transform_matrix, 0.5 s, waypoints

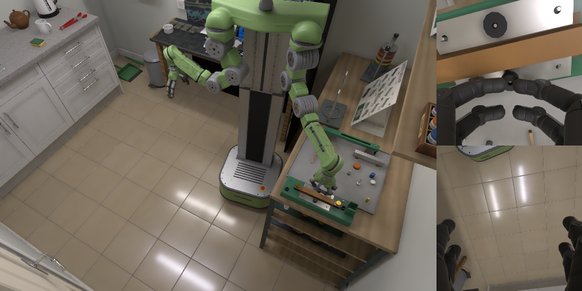R 21 -515 142, 0 0 -100, 95 -31 0, 126, tips 18 -74 147, 18 74 147, -18 74 147, -18 -74 147. L 418 440 71, -9 5 -99, -42 -91 -1, 6, tips 18 11 129, 18 -11 129, -18 -12 130, -18 12 130. Base. Camera 1246 241 1341, -57 -24 -79, -34 94 -4
right matrix: 0.308 0.952 0.002 0.021 0.952 -0.308 0.002 -0.515 0.003 0.001 -1.000 0.142; gripper: 0.126; thumb: 0.018 -0.074 0.147; index: 0.018 0.074 0.147; middle: -0.018 0.074 0.147; ring: -0.018 -0.074 0.147
left matrix: 0.903 -0.420 -0.094 0.418 -0.417 -0.908 0.052 0.440 -0.107 -0.008 -0.994 0.071; gripper: 0.006; thumb: 0.018 0.011 0.129; index: 0.018 -0.011 0.129; middle: -0.018 -0.012 0.130; ring: -0.018 0.012 0.130
base: 0.000 0.000 0.000

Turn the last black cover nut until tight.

right matrix: 0.307 0.952 0.002 0.021 0.952 -0.307 0.000 -0.515 0.001 0.002 -1.000 0.143
left matrix: -0.066 -0.998 0.012 0.434 -0.990 0.067 0.121 0.450 -0.122 -0.004 -0.993 0.064; gripper: 0.016; thumb: 0.018 0.016 0.134; index: 0.018 -0.016 0.133; middle: -0.018 -0.012 0.131
